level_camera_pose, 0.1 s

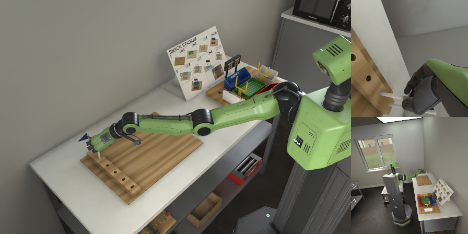R -335 945 906, -45 73 51, -74 1 -67, 10, tips 15 34 124, 21 60 125, 4 58 126, -12 58 122. Base. Camera 1917, 0 65 76, 100 0 0
R416736477455573551426501433010t500500500i500500500m500500500r500500500 B500500500

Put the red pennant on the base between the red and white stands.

R416736477455573551426501433001t500504500i500495500m500494500r500494499
